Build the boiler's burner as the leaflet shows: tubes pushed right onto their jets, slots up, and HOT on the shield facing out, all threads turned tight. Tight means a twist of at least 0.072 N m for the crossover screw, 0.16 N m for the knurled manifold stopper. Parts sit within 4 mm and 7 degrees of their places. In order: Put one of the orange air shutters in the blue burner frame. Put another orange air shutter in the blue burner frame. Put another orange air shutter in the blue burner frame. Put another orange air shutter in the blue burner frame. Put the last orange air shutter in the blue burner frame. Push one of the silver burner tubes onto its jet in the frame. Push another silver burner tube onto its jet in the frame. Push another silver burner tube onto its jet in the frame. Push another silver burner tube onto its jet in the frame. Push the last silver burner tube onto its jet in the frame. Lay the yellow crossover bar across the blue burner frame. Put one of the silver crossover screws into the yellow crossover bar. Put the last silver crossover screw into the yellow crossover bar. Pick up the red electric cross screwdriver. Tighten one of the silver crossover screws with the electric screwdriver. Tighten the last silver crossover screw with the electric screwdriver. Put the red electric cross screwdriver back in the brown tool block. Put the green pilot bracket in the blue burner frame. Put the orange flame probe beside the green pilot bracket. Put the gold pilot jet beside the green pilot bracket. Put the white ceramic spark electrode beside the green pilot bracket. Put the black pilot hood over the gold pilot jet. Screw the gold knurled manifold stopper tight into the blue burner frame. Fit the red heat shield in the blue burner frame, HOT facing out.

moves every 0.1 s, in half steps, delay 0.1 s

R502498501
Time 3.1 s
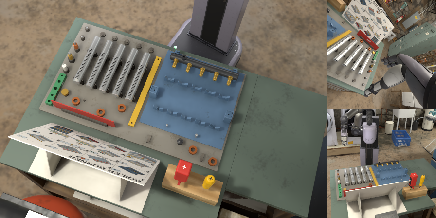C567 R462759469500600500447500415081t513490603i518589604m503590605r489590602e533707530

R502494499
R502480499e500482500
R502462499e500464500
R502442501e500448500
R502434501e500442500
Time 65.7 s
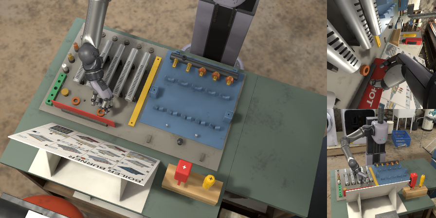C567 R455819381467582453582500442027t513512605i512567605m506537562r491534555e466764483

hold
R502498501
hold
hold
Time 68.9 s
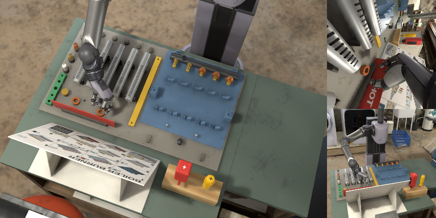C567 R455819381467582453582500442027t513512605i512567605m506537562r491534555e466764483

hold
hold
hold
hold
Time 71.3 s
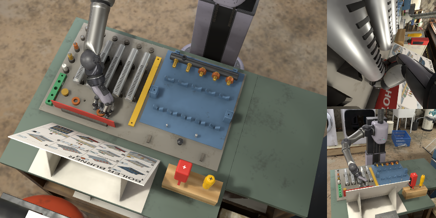C567 R455829381467582453582500442027t513512605i512567605m506537562r491534555e467768481

Rt500506500
Ri500494500
Rt500505500i500494500
Rt500504500i500494500
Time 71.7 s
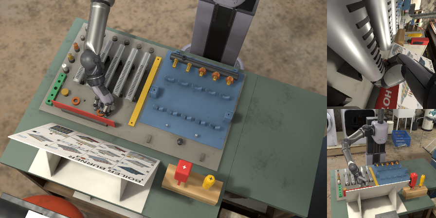C567 R455829381467582453582500442018t513518605i512560606m506537562r491534555e467768481

Rt500504500i500494500
Rt500502500i500498500
Rt500505499i501494499m500500499
Rt501511498i502489497m500500497r500500498
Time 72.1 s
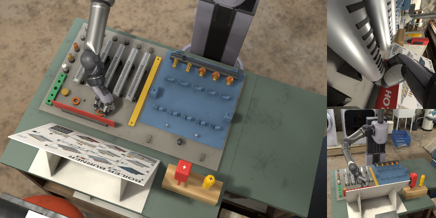C567 R455829381467582453582500442016t512519605i512558606m506537562r491534555e467768481

Rt501515496i502485495
Rm500500497r500500498
R502494501t501516496i502485496m500500497r500500498
R502486501r500500498
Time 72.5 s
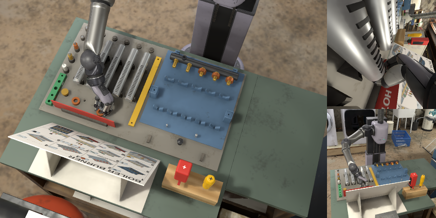C567 R455829381467582453582500442014t512520605i512556605m506537558r491534553e467768481

R502470501m500500497r500500498
R504452501t501514497i502487497r500500498
R506432502t501509498i501491498m500500497r500500498
R513418506505498497500t501508498i501493498r500501498
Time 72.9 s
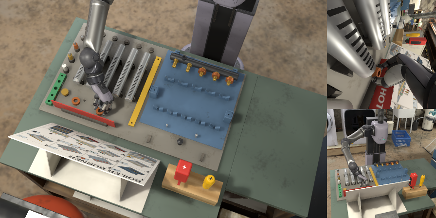C567 R455823381467582453582500442014t512520605i512557606m506537555r491534550e466765482

R530416513515496492500m500501499e494464513
R553424524526494483500r500501499e496466507
R585444535541490473500e500470494
R611462547556486464500i501491498e504474478
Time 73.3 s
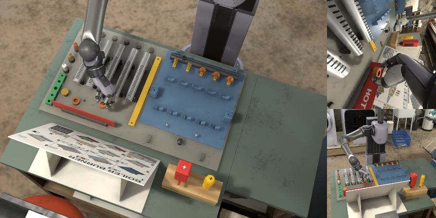C567 R462811384475589462583500444015t513520604i512557605m506538554r491535549e465760484

R632480555566482459500t501510498i502490498r500501499e509486461
R645490559574480455500t501511498i502488497m500500499
R651496561576478454500t501513497i502487496
R655498562577478452500t501514497i502486496r500500499
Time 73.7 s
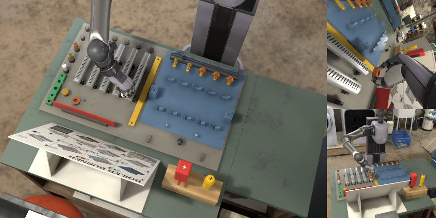C567 R484809394499600496588499453015t513520605i513556605m506538553r491536548e467757478

R654500564577478452500t501516496i502485496
R654502564577478452500
R654504564577480452500
R652508563575480451500t501515496e536546442
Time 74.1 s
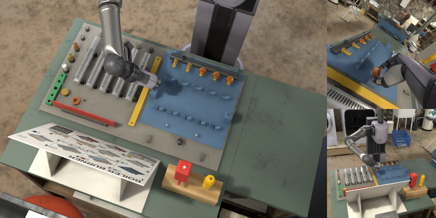C567 R509809405523590537592493462014t513521605i512557606m506538553r491536547e471759468

R638520557569482458500
R617532549559484463500
R587548538543488473500
R559556526528492481500t501511498i502489497m500500499
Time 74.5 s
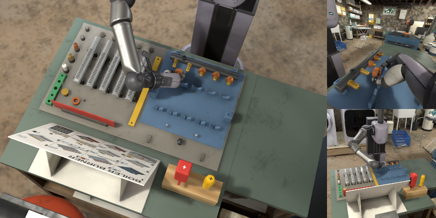C567 R529813414535565567593485467014t513521604i512556606m506538553r491536547e477768460

R533552514t500507498i501492498
R517542507m500500501r500500501
R507526504
hold
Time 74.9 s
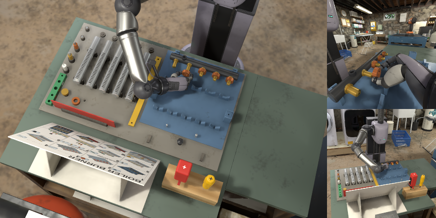C567 R533820416536559572593482467015t512520604i512556605m506538553r491536548e480773457

R502504501
hold
hold
hold
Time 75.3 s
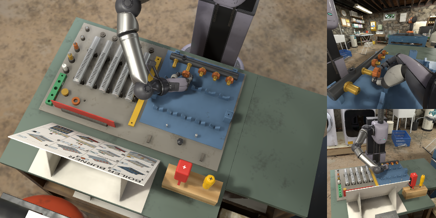C567 R533821416536560572593482467015t512520604i512556605m506538554r491536548e480773457

hold
hold
hold
hold
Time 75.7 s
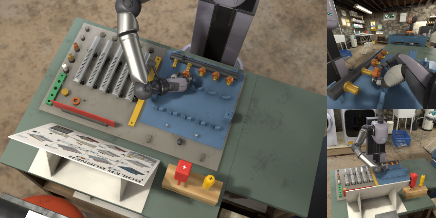C567 R533821416536560572593482467015t512520604i512556605m506538554r491536548e480773457

hold
hold
hold
hold
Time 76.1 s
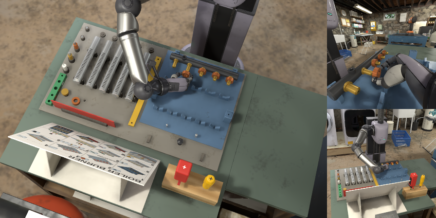C567 R533821416536560572593482467015t512520604i512556605m506538554r491536548e480773457

hold
hold
Rt501508499m500500501r500500501
hold
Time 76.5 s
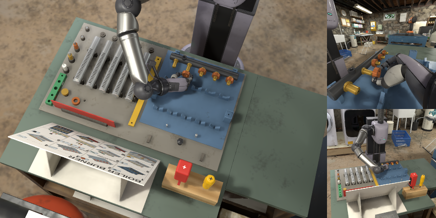C567 R533821416536560572593482467015t512520604i512556605m506538554r491536548e480773457

hold
hold
hold
hold
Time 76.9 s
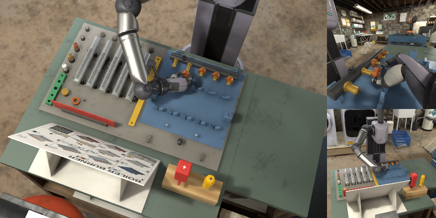C567 R533821416536560572593482467015t512520605i512556605m506538555r491536549e480773457

hold
hold
hold
hold
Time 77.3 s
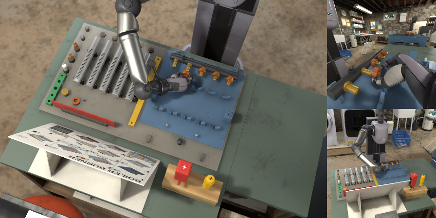C567 R533821416536560572593482467015t512520605i512556605m506538555r491536549e480773457

hold
hold
R503502503
R503506503
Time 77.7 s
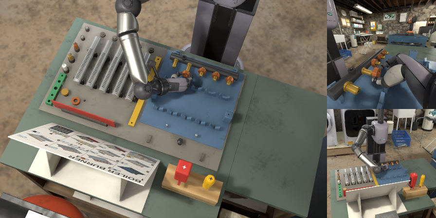C567 R533821416536560572593482467015t512520605i512556605m506538555r491536549e480773457

R504510507
R505510510
R509506519
R513502527
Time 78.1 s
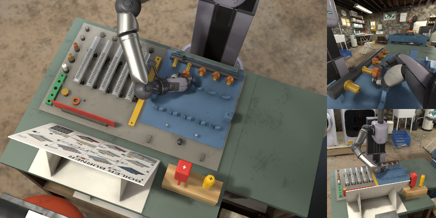C567 R533822418536560572593482467015t512520605i512556605m506538555r491536549e480773458

R515500534
R514500537t502510498i501491498
R513500533t502512498i502490498m500500499r500500499
R511498526t501508498i501493498e488506521
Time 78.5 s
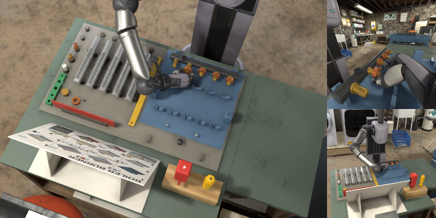C567 R535822423536560572593482467015t513520605i512557606m506538554r491536549e477773462

Re492504514
Ri501492498m500500501
Rr500500501
R502498501
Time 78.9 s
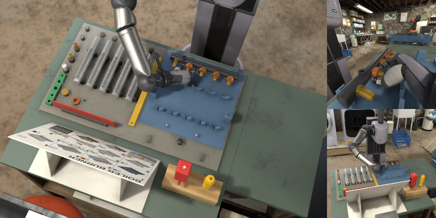C567 R536822425536560572593483467015t513520604i512557605m506538554r491536548e476773463

hold
hold
hold
hold
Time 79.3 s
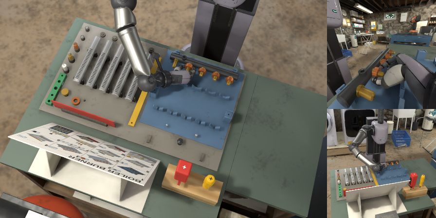C567 R536822425536560572593483467015t513520604i512557605m506538555r491536549e476773463

hold
hold
hold
hold
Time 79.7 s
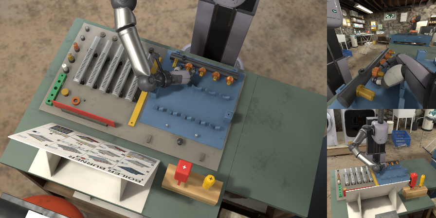C567 R536822425536560572593483467015t513520604i512557605m506538555r491536549e476773463

hold
hold
hold
hold
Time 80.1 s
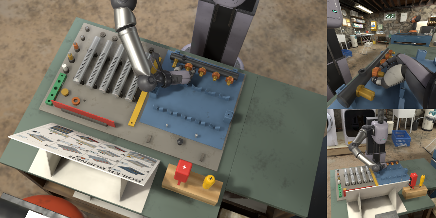C567 R536822425536560572593482467015t513520604i512557605m506538555r491536549e476773463

hold
hold
hold
hold
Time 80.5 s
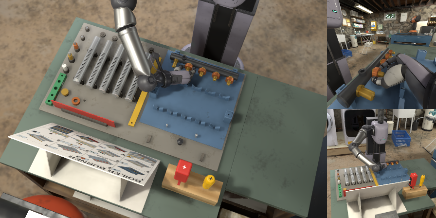C567 R536822425536560572593482467015t513520604i512557605m506538555r491536549e476773463

hold
hold
hold
hold
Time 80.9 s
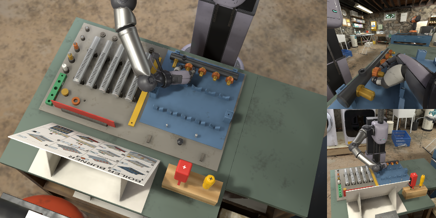C567 R536822425536560572593482467015t513520604i512557605m506538555r491536549e476773463

Rt500506499i501493499
Rt500503500i500497500
Rt500499500i500501500
Rt500498500i500502500
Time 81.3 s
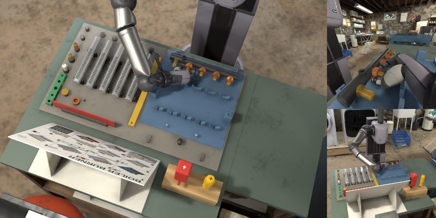C567 R536822425536560572593482467016t513519605i512558606m506538555r491536549e476773463

Rt500497500i500503500
Rt500496500i500504500
Ri500505500m500499503r500499502
Rm500499505r500499504
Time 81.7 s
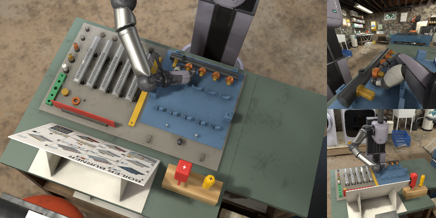C567 R536822425536560572593483467022t513515605i512562606m506537555r491536549e476773463

Rr500498505
Rm499500504
Rr500499503
Rm500500502
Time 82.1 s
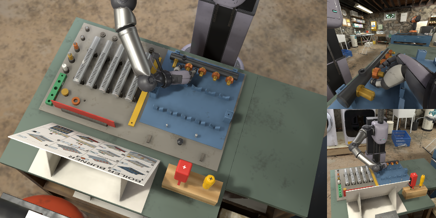C567 R536822425536560572593482467024t513514605i512564606m505536561r491534554e476773463

hold
Rm500500501
hold
hold
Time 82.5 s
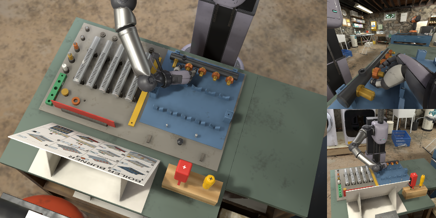C567 R536822425536560572593482467024t513514605i512564606m505536562r491534555e476773463

hold
hold
hold
hold
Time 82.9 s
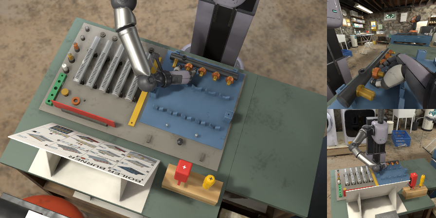C567 R536822425536560572593482467024t513514605i512564606m505536562r491534555e476773463

hold
hold
hold
R501492498t500498500i500502500
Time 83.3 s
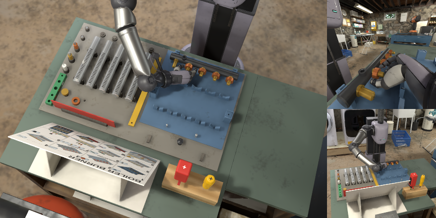C567 R536822425536560572593482467024t513514605i512564606m505536562r491534555e476773463

R500484494
R492470485499502502500t500498500
R484458477497502503500
R459452469489506509500
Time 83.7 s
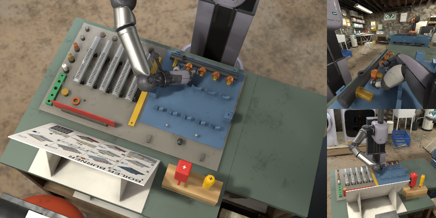C567 R534819423536560571593483467026t513513605i512566606m505536562r491534555e476772463

R433452464480510517500
R401462463469518528500
R376474462460522536500
R357484462454526543500
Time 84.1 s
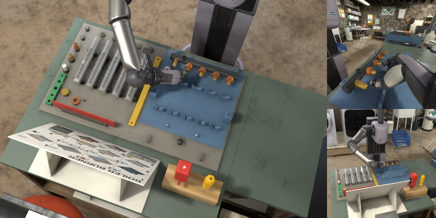C567 R521813416533574559592489462027t513512605i512566606m505536562r491534555e472764467

R349490462452526544500e468466566
R344492463449528546500
R342494462449528547500
R342494462449528547500
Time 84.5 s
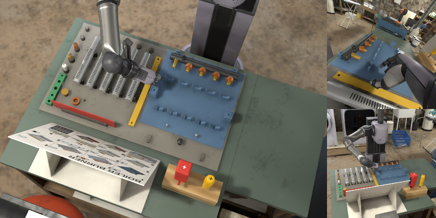C567 R496813410520593532586499449027t513512605i512566606m505536562r491534555e467759477

R342494462449528547500
R344496463449528547500
R344498463449528547500
R345500461448528549500
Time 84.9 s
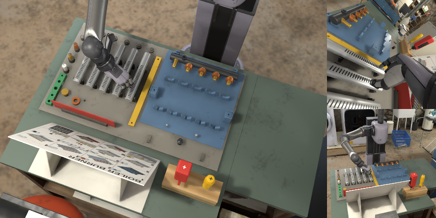C567 R470812403497600503577504436027t513512605i512566606m505536562r491534555e465757485

R345500461449528547500
R351504463449526546500
R362510466452524542500e499522516
R386520471460522536500e500528506
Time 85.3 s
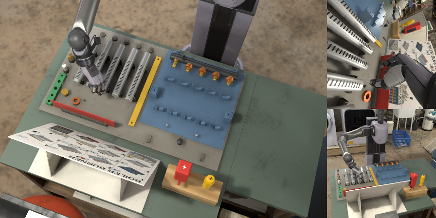C567 R444813396472594479565503424027t513512605i512566606m505536562r491534555e464758489

R411528476469518528500
R444530484480512519500
R472530490488506511500
hold
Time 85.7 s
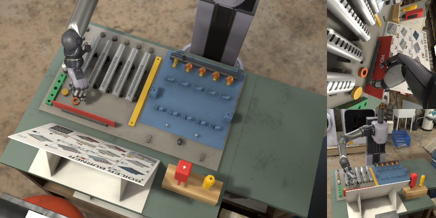C567 R432817392458585469559500419027t513512605i512566606m505536562r491534555e465762489

R498510499
hold
hold
hold
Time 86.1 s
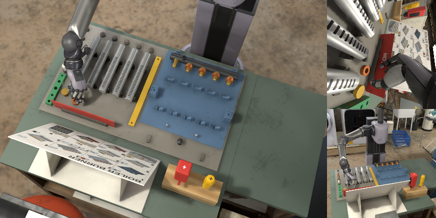C567 R431819392457585469559500419027t513512605i512566606m505536562r491534555e465762488

hold
hold
R504498501
hold
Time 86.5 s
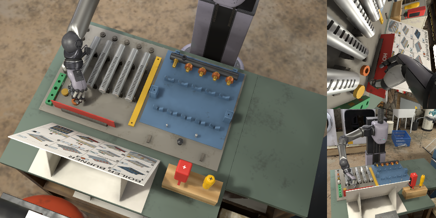C567 R431819392457585469559500419027t513512605i512566606m505536562r491534555e465762488

hold
hold
hold
hold
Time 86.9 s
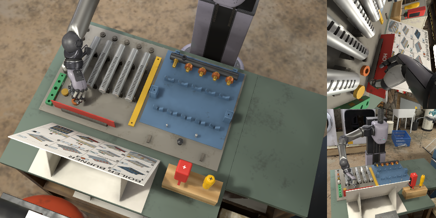C567 R431819392457585469559500419027t513512605i512566606m505536562r491534555e465762489

hold
hold
hold
hold
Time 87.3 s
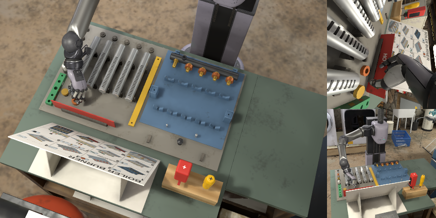C567 R431819392457585469559500419027t513512605i512566606m505536562r491534555e465762489

hold
hold
hold
hold
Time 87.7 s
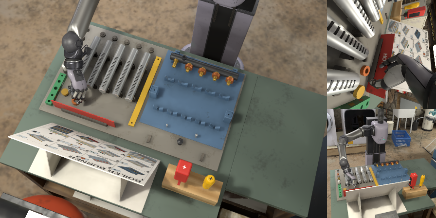C567 R431819392457585469559500419027t513512605i512566606m505536562r491534555e465762489

hold
hold
hold
hold
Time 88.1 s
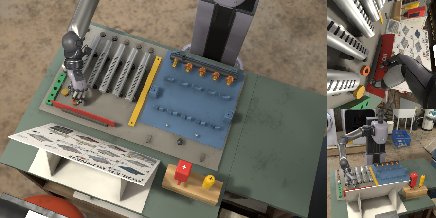C567 R431819392457585469559500419027t513512605i512566606m505536562r491534555e465762489

hold
hold
hold
hold
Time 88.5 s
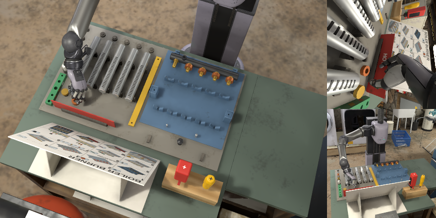C567 R431819392457585469559500419027t513512605i512566606m505536562r491534555e465762489

hold
hold
hold
hold
